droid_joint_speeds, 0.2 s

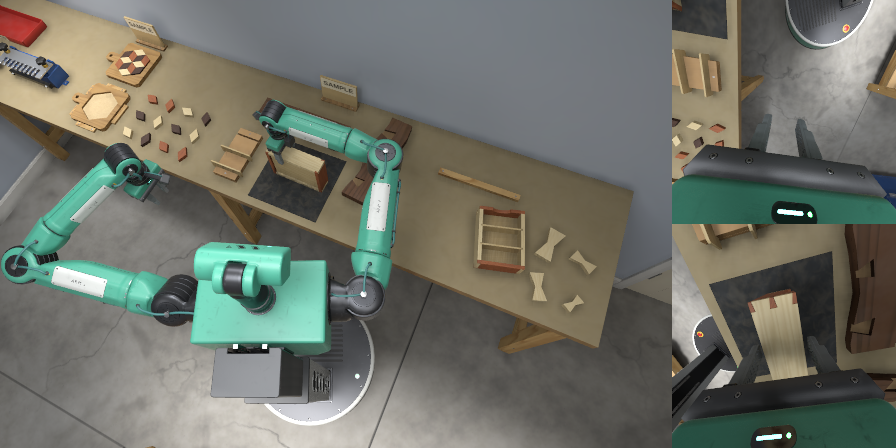R joints 94 13 -90 80 -86 92 4, 629 16 974, -1 0 -100, 89 -46 -1, 68. L joints 134 76 -109 124 -68 104 -67, 410 376 1102, 1 0 -100, -90 44 -1, 36. Torso joints 579. Base. Camera -155 -253 2204, 38 7 -92, 0 -100 -7

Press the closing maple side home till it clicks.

[0.00, 0.00, 0.00, 0.01, -0.01, -0.01, 0.01, 0.65, 0.00, 0.00, 0.00, 0.00, 0.00, 0.00, 0.00, 0.68, 0.000, 0.000, 0.000, 0.00]
